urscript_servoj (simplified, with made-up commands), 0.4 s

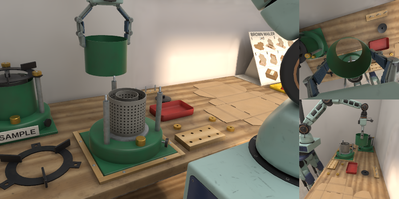R joints -21 38 -20 68 12 76 1, 614 95 260, 0 -1 -100, 1 -100 1, 134. Torso joints 407. Base. Camera -112 361 398, 79 -48 -39, -50 -87 5
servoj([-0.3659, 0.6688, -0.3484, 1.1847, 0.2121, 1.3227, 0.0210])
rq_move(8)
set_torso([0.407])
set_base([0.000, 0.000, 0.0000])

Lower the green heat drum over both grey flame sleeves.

servoj([-0.4191, 0.4530, -0.3643, 1.3947, 0.1537, 1.3255, 0.0363])
rq_move(30)
set_base([0.000, 0.000, 0.0001])
